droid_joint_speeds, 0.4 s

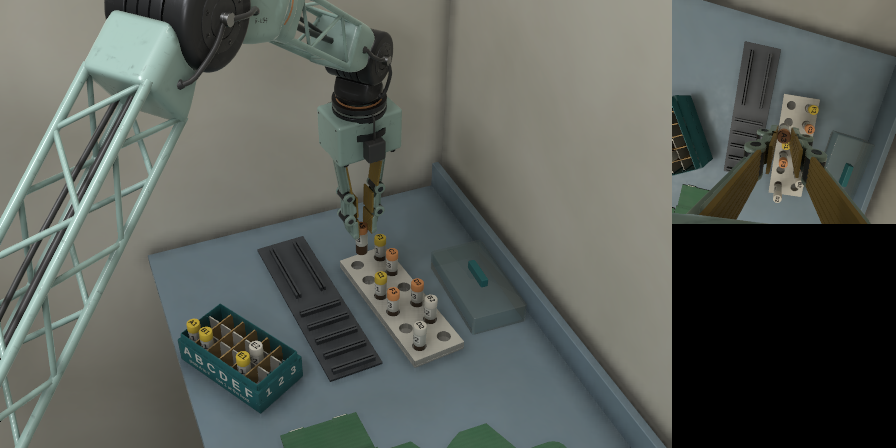R joints 50 51 76 0 52 -56, 640 -714 168, 1 0 -100, 12 -99 1, 22. Torso joints 152. Base. Camera -511 -269 1165, 73 -25 -63, -35 -94 -3

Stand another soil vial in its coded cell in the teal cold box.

[-0.15, -0.25, 0.53, -0.01, -0.28, -0.15, 0.90, 0.000, 0.000, 0.000, 0.000]
